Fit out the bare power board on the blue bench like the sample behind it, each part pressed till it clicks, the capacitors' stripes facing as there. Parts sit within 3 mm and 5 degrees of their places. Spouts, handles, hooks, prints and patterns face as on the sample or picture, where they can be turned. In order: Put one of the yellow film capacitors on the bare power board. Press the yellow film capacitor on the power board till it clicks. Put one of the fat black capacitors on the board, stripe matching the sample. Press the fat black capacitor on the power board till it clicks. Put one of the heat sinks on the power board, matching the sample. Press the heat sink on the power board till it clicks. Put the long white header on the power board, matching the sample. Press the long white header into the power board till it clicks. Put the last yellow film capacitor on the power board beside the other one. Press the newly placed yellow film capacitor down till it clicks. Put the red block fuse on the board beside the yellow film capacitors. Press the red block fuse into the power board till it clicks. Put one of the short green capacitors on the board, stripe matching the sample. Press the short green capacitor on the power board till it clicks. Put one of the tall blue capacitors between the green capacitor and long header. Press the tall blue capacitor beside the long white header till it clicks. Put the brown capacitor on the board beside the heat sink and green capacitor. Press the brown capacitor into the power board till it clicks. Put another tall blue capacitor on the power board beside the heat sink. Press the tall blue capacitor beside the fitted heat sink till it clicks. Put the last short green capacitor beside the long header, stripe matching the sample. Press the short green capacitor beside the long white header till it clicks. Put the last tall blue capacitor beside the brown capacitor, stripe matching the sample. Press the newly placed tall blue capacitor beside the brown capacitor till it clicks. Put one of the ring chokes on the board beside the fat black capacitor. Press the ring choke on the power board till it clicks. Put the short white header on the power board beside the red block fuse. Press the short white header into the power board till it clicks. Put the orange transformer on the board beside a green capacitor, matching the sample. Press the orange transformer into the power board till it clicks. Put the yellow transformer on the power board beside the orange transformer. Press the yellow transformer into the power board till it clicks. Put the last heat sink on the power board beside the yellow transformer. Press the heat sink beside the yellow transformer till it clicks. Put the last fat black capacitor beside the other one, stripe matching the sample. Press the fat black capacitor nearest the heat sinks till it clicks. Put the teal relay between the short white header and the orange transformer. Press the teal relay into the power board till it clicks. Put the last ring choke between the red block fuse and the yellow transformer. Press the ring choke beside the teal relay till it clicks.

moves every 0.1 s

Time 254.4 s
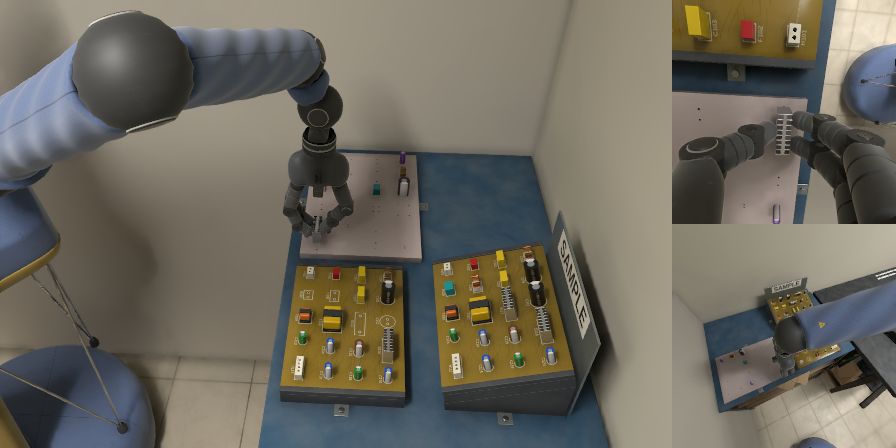C542 R492717494496600500400496505013t500481676i515517678m485517678e448584406

hold
hold
R498493500
R498487499
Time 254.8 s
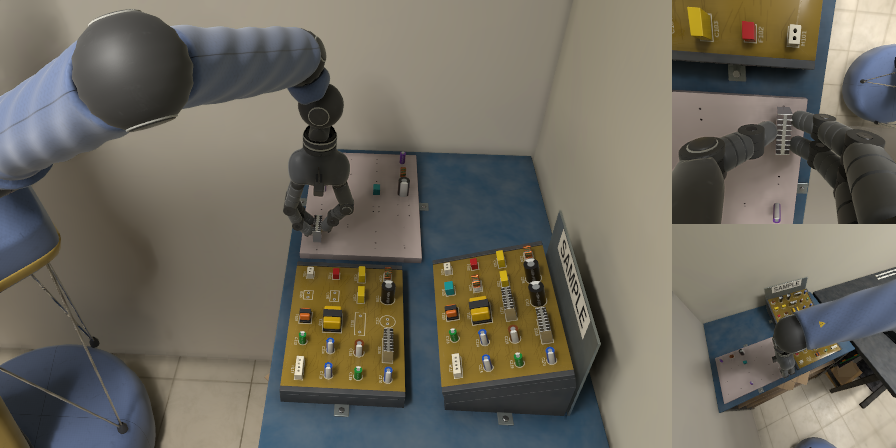C542 R492715494496600500400496505013t500481676i515517678m485517678e447584406

R500479494
R503475487
R508476475500500501500e482490489
R512479464
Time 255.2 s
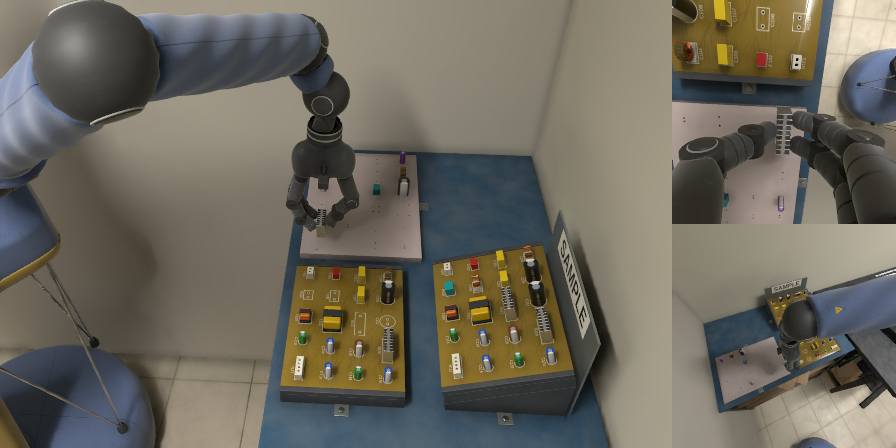C542 R495706486495600500400495505013t500481676i515517678m485517678e440579402

R514486457499500501500
R515493453499500501500
R516496452
R517498451499500500500
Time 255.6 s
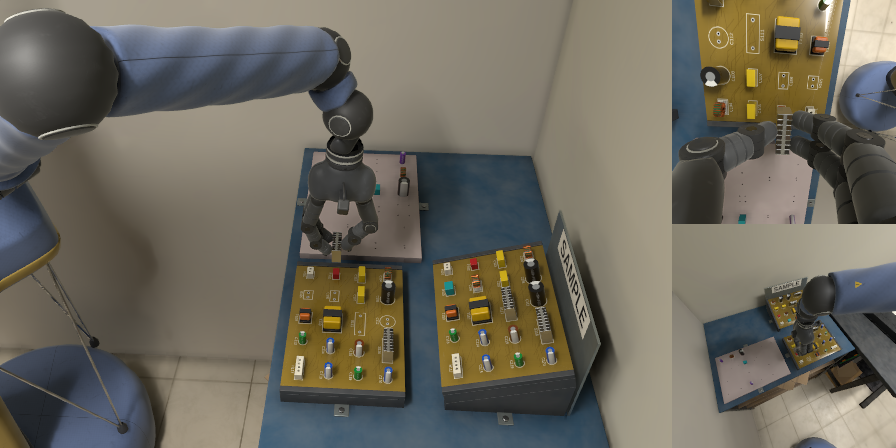C542 R502703465494600500400494505013t500481676i515517678m485517678e432578395

R516499452
R515501452498500501500
R514506456
R513511462
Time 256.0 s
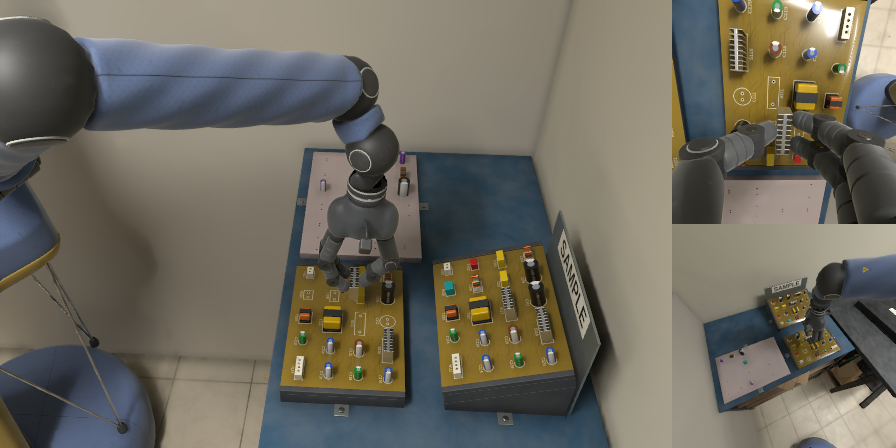C542 R509705447492600500400492505013t500481676i515517678m485517678e428578391

R508517474499500500500
R503521485
R500520494
R499514499
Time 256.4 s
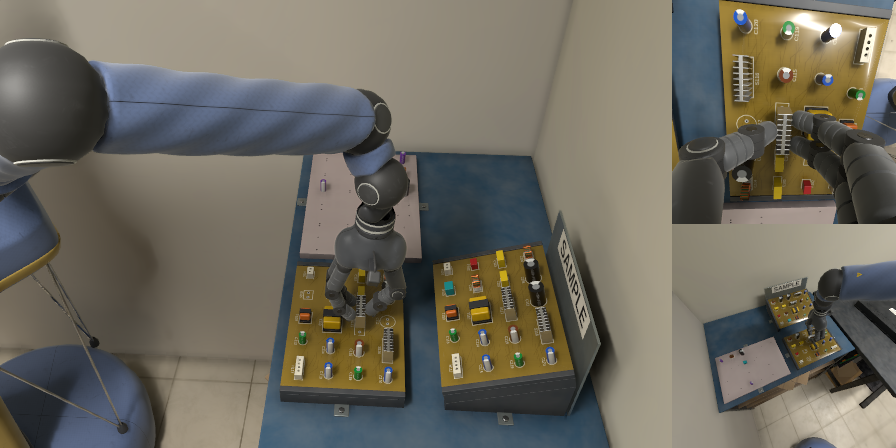C542 R512714439491600499400492505013t500481676i515517678m485517678e430582389

R498507501
R498502501
hold
R499499500
hold
